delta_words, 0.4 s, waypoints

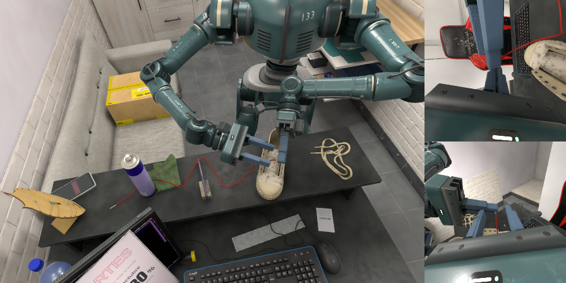R 97 605 416, 93 20 -31, -32 0 -95, 44. L 137 621 412, -23 44 -87, 25 89 38, 2. Base. Camera 785, -7 79 61, 100 9 0

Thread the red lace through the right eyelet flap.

R right 0 tipaway 0 L right 1 near 1 tipnear 2 close 2 B500500500
